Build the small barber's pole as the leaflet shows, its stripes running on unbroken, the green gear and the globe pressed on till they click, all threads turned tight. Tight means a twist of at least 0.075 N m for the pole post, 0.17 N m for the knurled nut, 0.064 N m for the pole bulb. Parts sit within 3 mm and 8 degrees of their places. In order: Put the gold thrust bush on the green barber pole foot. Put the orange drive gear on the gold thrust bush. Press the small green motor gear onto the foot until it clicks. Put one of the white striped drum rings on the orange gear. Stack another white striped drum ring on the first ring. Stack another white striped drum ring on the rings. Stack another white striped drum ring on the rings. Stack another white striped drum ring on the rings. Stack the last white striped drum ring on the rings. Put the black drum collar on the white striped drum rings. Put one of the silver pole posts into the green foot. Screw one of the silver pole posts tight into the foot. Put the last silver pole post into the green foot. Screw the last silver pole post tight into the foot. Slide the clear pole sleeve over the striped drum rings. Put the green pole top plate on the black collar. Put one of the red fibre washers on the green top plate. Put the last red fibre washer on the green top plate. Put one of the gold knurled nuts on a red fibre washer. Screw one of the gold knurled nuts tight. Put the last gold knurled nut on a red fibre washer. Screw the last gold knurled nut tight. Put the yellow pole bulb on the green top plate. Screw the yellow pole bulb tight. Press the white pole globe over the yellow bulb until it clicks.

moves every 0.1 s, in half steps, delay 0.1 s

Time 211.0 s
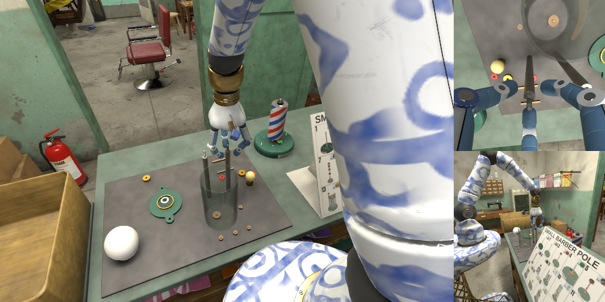C542 R498602367500600500405500531028t500478646i519511645m480512646e513488306

R500504500t500498501
hold
Ri501500500
Rt500503500i498498500m502499500
R500500500t500509500i493495500m507496500
R500502500t500512500i489494500m510494500
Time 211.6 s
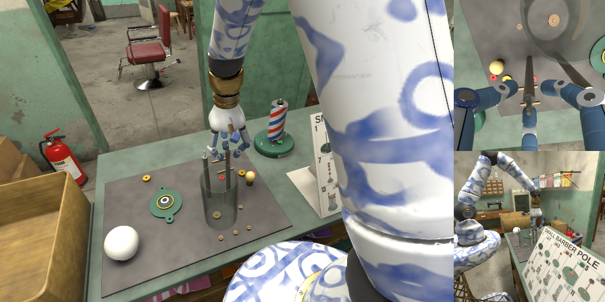C542 R497603368500600500405500531029t500478647i520511647m480512646e513489306

Rt500508500m510494500
Rt500505498i494497497m505497498
Rt500510495i488493493m511493493
Rt500515492i482490488m517490488
